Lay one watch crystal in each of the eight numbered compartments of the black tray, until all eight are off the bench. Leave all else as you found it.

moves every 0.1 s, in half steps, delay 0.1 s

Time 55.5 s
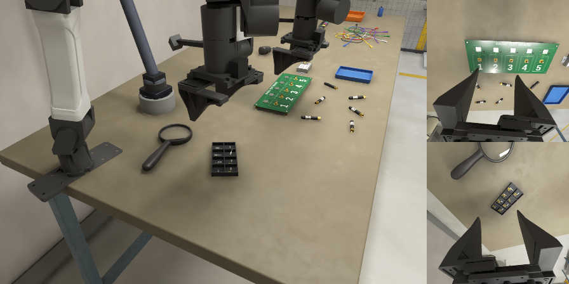C535 R496580388500600501559499580075 L548587459501600501561498579075

R502498501501502498480
R506506502498514499500
R513516503497530497460
R521534506494554498500
R528550510491572498480
R531564509489584501500
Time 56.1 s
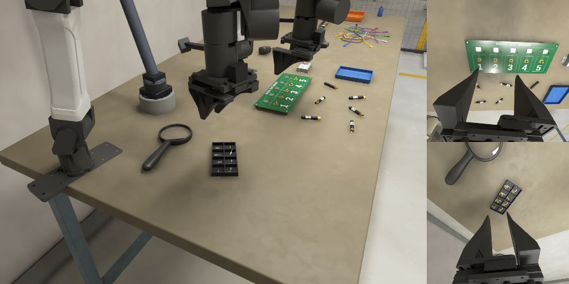C535 R498583389501600499574500568035 L548587459501600501561498579075

R531574509488586503494
R529578508488582503500
R526572506488572503500
R521558506490552502500
R513540506493532502500
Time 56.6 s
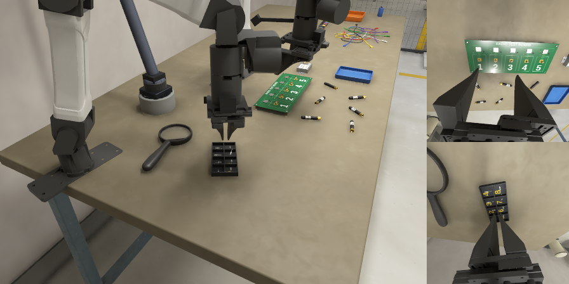C535 R506600391496599489600504505009 L548587459501600501561498579075

R506524502497516503500
R503514500499506502500
hold
hold
hold
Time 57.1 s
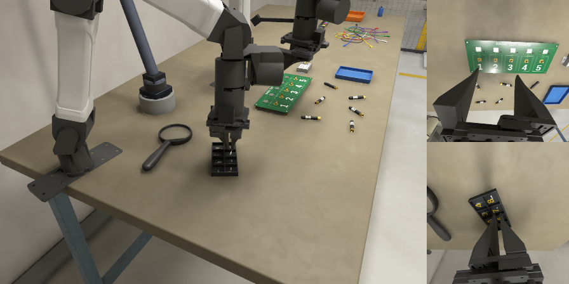C535 R508605391494599487599505490009 L548587459501600501561498579075

R500508503497500500500
R501512506494500501500
R499518504
R497520503
R497518500
R499516502
